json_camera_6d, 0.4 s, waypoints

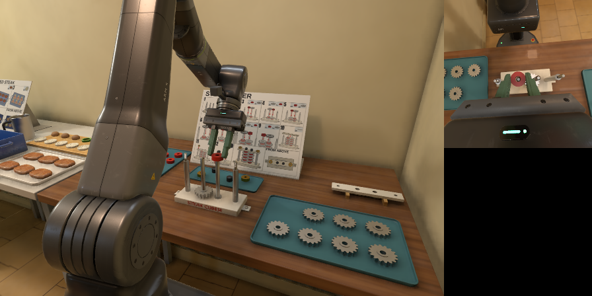R -12 13 733, -21 96 -19, -92 -14 36, 31. Base. Camera 443, -1 -93 -37
{"arm": {"position": [-0.012, 0.013, 0.733], "rotation": [-0.324, -0.250, -0.912, -0.921, -0.136, 0.364], "gripper": 0.031}, "base": [0.000, 0.000, 0.000]}

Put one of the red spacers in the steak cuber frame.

{"arm": {"position": [-0.011, 0.065, 0.753], "rotation": [-0.324, -0.250, -0.912, -0.921, -0.136, 0.364], "gripper": 0.020}, "base": [0.000, 0.000, 0.000]}
